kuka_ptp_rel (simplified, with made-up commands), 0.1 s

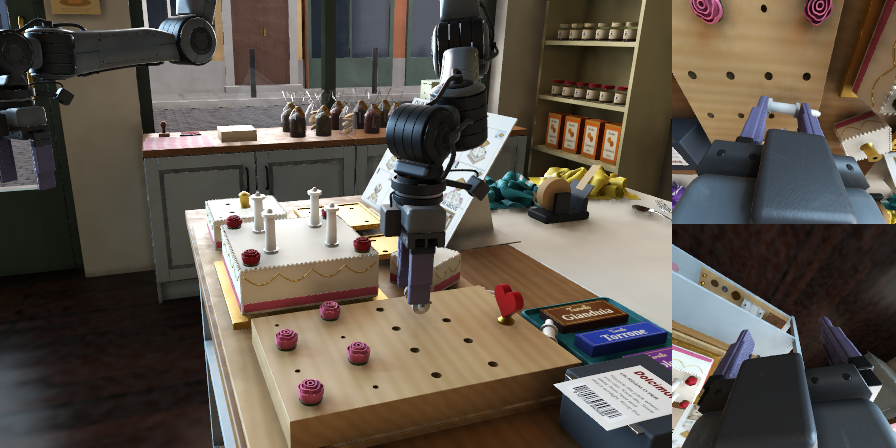R joints 14 3 11 78 -5 -93 -6, 508 -332 946, 0 0 -100, 0 -100 0, 94. L joints 3 7 15 76 -34 -79 -35, 424 350 857, 0 0 -100, -81 -59 0, 44. Torso joints 647. Base. Camera 1091 589 1182, -84 -45 -32, -47 88 0

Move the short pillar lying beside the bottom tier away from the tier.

L: PTP_REL {A1 0.05, A2 0.37, A3 -0.55, A4 -0.82, A5 0.41, A6 0.83, A7 0.03}
L: GRIP(34.0)
